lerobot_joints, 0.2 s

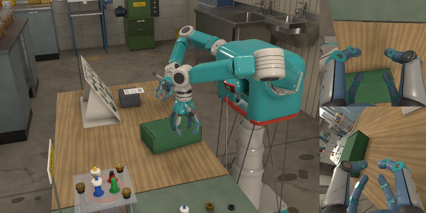R joints 45 95 -70 133 -72 -2 -27, 412 -240 99, 55 72 -42, -34 -26 -90, 30, tips 0 -22 123, 22 0 123, 0 22 123, -22 0 123. L joints 116 64 -109 97 -66 76 91, 487 272 178, 1 6 -100, 72 69 5, 63, tips 0 38 123, 38 0 123, 0 -38 123, -39 0 124. Torso joints 374. Base. Camera 875 1257 777, -26 -87 -43, -95 30 -3
{"right_j1.pos": 45.4, "right_j2.pos": 94.6, "right_j3.pos": -69.8, "right_j4.pos": 132.9, "right_j5.pos": -71.7, "right_j6.pos": -2.3, "right_j7.pos": -26.8, "right_grip.pos": 24, "right_thumb_x.pos": 0.0, "right_thumb_y.pos": -22.1, "right_thumb_z.pos": 123.3, "right_index_x.pos": 22.1, "right_index_y.pos": 0.0, "right_index_z.pos": 123.2, "right_middle_x.pos": 0.0, "right_middle_y.pos": 21.7, "right_middle_z.pos": 123.3, "right_ring_x.pos": -21.9, "right_ring_y.pos": 0.0, "right_ring_z.pos": 123.2, "left_j1.pos": 116.0, "left_j2.pos": 64.0, "left_j3.pos": -108.6, "left_j4.pos": 97.3, "left_j5.pos": -65.7, "left_j6.pos": 75.9, "left_j7.pos": 90.9, "left_grip.pos": 50, "left_thumb_x.pos": 0.0, "left_thumb_y.pos": 38.2, "left_thumb_z.pos": 123.4, "left_index_x.pos": 37.8, "left_index_y.pos": 0.0, "left_index_z.pos": 123.2, "left_middle_x.pos": 0.0, "left_middle_y.pos": -38.1, "left_middle_z.pos": 123.4, "left_ring_x.pos": -38.7, "left_ring_y.pos": 0.0, "left_ring_z.pos": 123.5, "t1.pos": 374.3, "forward.pos": 0.0, "left.pos": 0.0, "turn_left.pos": 0.0}

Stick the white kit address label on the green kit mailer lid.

{"right_j1.pos": 39.7, "right_j2.pos": 98.7, "right_j3.pos": -71.6, "right_j4.pos": 133.6, "right_j5.pos": -67.6, "right_j6.pos": -16.3, "right_j7.pos": -43.7, "right_grip.pos": 24, "right_thumb_x.pos": 0.0, "right_thumb_y.pos": -21.6, "right_thumb_z.pos": 123.1, "right_index_x.pos": 21.9, "right_index_y.pos": 0.0, "right_index_z.pos": 123.3, "right_middle_x.pos": 0.0, "right_middle_y.pos": 21.8, "right_middle_z.pos": 123.5, "right_ring_x.pos": -21.8, "right_ring_y.pos": 0.0, "right_ring_z.pos": 123.2, "left_j1.pos": 116.1, "left_j2.pos": 64.1, "left_j3.pos": -108.6, "left_j4.pos": 97.4, "left_j5.pos": -65.7, "left_j6.pos": 76.0, "left_j7.pos": 90.9, "left_grip.pos": 50, "left_thumb_x.pos": 0.0, "left_thumb_y.pos": 37.5, "left_thumb_z.pos": 123.6, "left_index_x.pos": 37.7, "left_index_y.pos": 0.0, "left_index_z.pos": 123.3, "left_middle_x.pos": 0.0, "left_middle_y.pos": -37.7, "left_middle_z.pos": 123.3, "left_ring_x.pos": -39.1, "left_ring_y.pos": 0.0, "left_ring_z.pos": 123.5, "t1.pos": 373.4, "forward.pos": -0.1, "left.pos": 0.0, "turn_left.pos": 0.0}
